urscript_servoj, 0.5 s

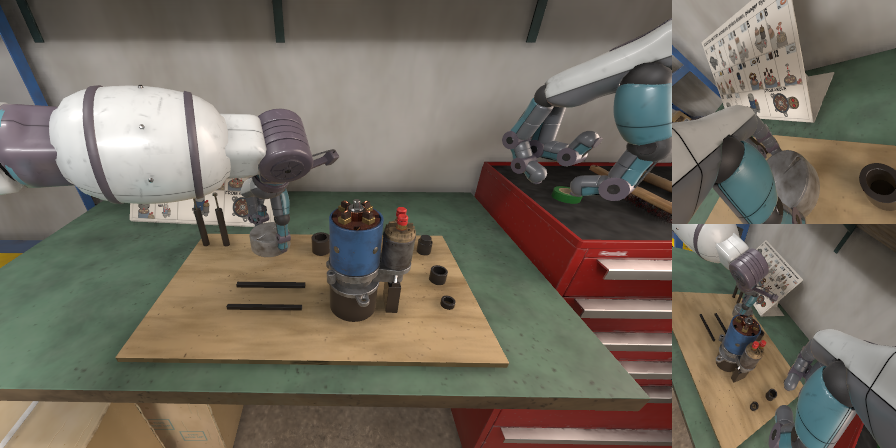R joints 3 110 61 127 106 -66 24, 569 -240 298, 0 0 -100, 85 53 0, 12, tips 24 36 134, 26 81 136, 9 54 93. L joints 137 38 -102 105 63 -96 109, 797 158 84, 1 1 -100, -73 -68 -1, 52, tips 21 -8 153, 21 -106 154, 9 -55 80. Torso joints 323. Base. Camera 257 2 436, 86 2 -52, 2 -100 0
servoj([0.0444, 1.9116, 1.0597, 2.2139, 1.8467, -1.1563, 0.4155]) # right
rq_move(230) # right
set_thumb([0.024, 0.036, 0.134]) # right
set_index([0.026, 0.081, 0.136]) # right
set_middle([0.009, 0.054, 0.093]) # right
servoj([2.3912, 0.6603, -1.7834, 1.8325, 1.1015, -1.6759, 1.8953]) # left
rq_move(143) # left
set_thumb([0.021, -0.008, 0.153]) # left
set_index([0.021, -0.106, 0.154]) # left
set_middle([0.009, -0.055, 0.080]) # left
set_torso([0.323])
set_base([0.000, 0.000, 0.0000])

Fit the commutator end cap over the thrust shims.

servoj([0.0462, 1.9120, 1.0610, 2.2133, 1.8480, -1.1582, 0.4153]) # right
rq_move(229) # right
set_thumb([0.024, 0.035, 0.133]) # right
servoj([2.4657, 0.7440, -1.7461, 1.8935, 1.1274, -1.5005, 1.5386]) # left
rq_move(176) # left
set_thumb([0.023, -0.047, 0.148]) # left
set_index([0.026, -0.067, 0.148]) # left
set_middle([0.009, -0.055, 0.079]) # left
set_torso([0.322])
set_base([0.000, 0.000, 0.0002])
